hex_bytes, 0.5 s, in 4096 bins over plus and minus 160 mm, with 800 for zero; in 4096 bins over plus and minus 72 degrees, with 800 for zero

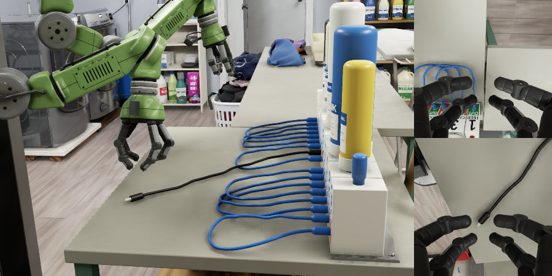R -160 390 1094, -9 96 -26, 95 0 -32, 26, tips 18 -21 130, 18 21 130, -18 16 147, -18 -17 146. L 46 289 1602, 29 95 -5, 17 0 99, 26, tips 18 21 131, 18 -21 131, -18 -16 146, -18 17 146. Base. Camera 463, -1 29 96, 100 4 0

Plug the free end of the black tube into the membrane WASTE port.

8308858B18607FC940CA9800800800800800800800800800800800800800800800800800800CAE800800800800800800800800800800800800800800800
